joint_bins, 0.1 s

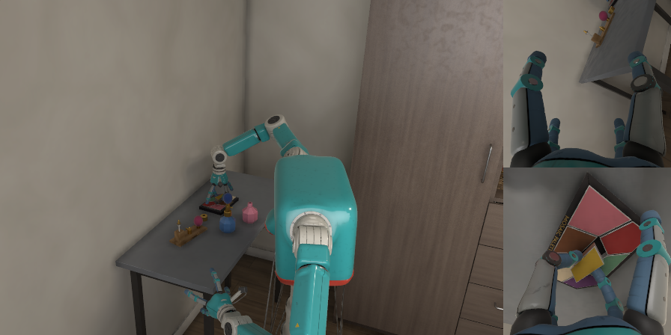R joints 46 95 -68 97 95 -64 50, 378 -554 45, -1 -1 -100, 80 -59 -1, 24, tips 0 -18 123, 85 0 117, 0 19 123, -85 0 117. L joints 4 64 -47 124 26 13 89, 345 167 74, 53 -84 -7, -82 -50 -28, 126, tips 0 73 123, 73 0 123, 0 -73 123, -73 0 123. Torso joints 391. Base. Camera 172 1425 1098, 3 -91 -41, -100 -4 2

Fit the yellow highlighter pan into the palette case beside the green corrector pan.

128 128 128 127 128 128 128 17 128 128 128 128 128 128 128 128 128 128 128 128 128 128 128 128 128 128 128 255 128 128 128 128 128 128 128 128 128 128 128 128 128 128 128 128
